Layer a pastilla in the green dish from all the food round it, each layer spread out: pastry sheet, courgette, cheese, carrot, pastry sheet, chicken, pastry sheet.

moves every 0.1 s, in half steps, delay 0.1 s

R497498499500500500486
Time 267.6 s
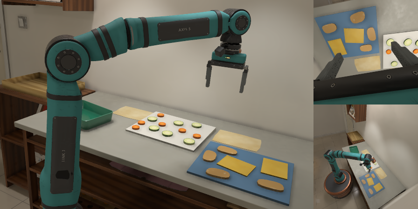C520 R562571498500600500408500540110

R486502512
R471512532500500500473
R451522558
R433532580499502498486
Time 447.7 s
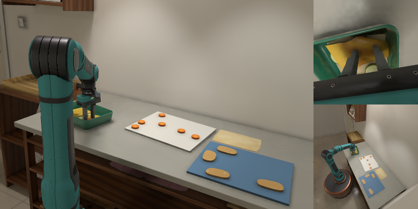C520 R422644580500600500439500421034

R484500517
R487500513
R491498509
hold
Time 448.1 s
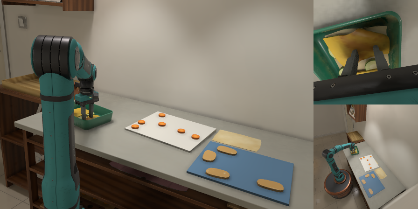C520 R419644583500600500439500421034

hold
hold
R503490496
R504480494500502500493
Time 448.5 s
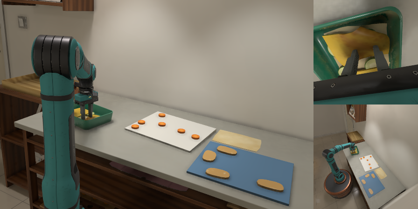C520 R418644584500600500439500421034

R505468488500514500500
R505464484500528500489
R510470475500538500500
R513482467501542502493
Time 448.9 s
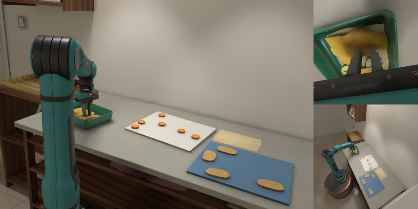C520 R419640583500600500434500425019

R515494459500544500500
R514502457500544500500
R511516468498544501500
R507528479500542500500
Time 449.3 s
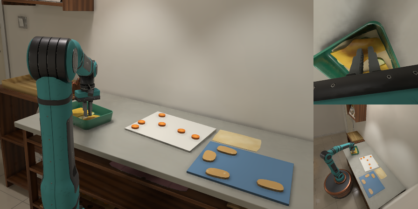C520 R421638577500600500417500444012

R504528489500530500500
R502522495
hold
R499504498
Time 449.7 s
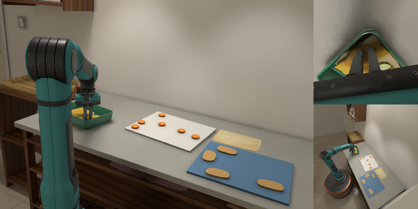C520 R422643574500600500408500461012

hold
hold
hold
R498498505
R496500511
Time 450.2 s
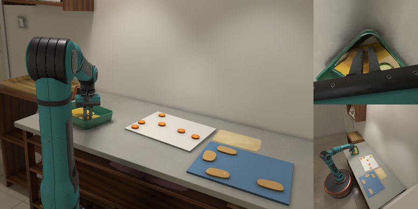C520 R422644574500600500408500461012

R495500516
R493502517
R494500519
R493502517
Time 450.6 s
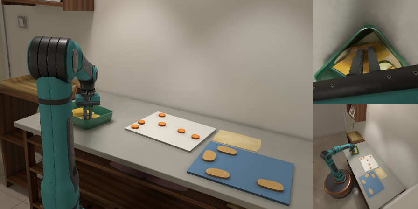C520 R421644577500600500408500461012

hold
R498500505
hold
hold
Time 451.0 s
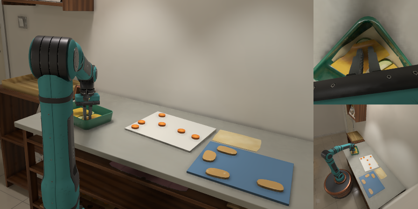C520 R420644579500600500408500461012

R499498498
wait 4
R499500498
hold
hold
hold
R499498503
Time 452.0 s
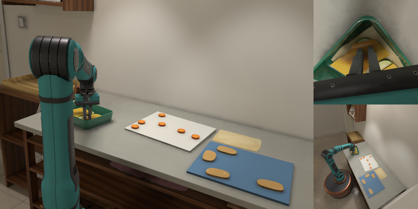C520 R420644579500600500408500461012

R497498508
R497500513
R496500515
R496500515502500499500
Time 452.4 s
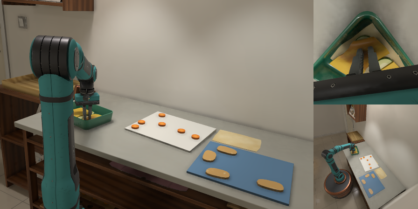C520 R420645581500600500408500461012

R496500515
hold
hold
hold
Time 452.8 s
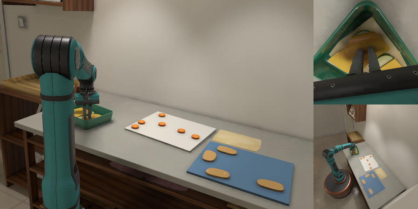C520 R419645584500600500408500461012

hold
R501486497500500500497
R502472495500500500495
R505458487
R504454476500500500495
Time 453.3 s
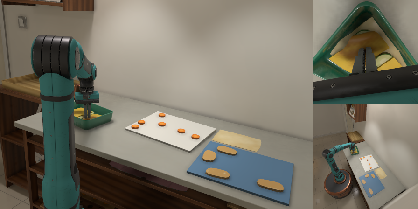C520 R419643583500600500408500461004

R507464461
R508480449
R511494441
R510506444
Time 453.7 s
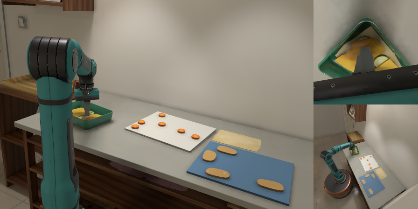C520 R421637576500600500408500461000

R507522456
R503538474
R501540488
R500530496
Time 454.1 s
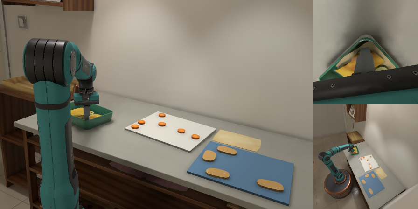C520 R421642570500600500408500461000

R498516501
R496504506
R495500512
R494498514
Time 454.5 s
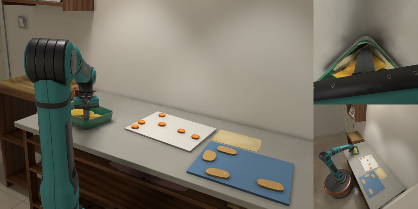C520 R421645571500600500408500461000

R492498515
R494498514
R495498509
hold
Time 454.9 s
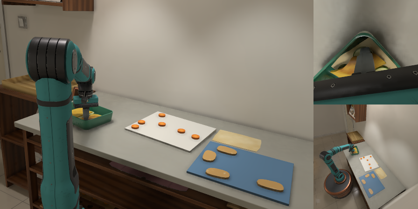C520 R420645574500600500408500461000

hold
hold
R500492500
R498488501
R499484503
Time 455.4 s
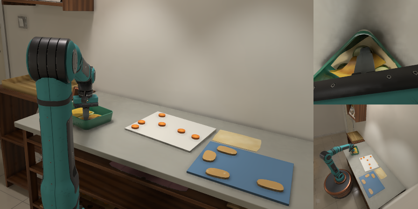C520 R420644574500600500408500461000

R499482503501500502500
R499482503
R499482503
R498486501
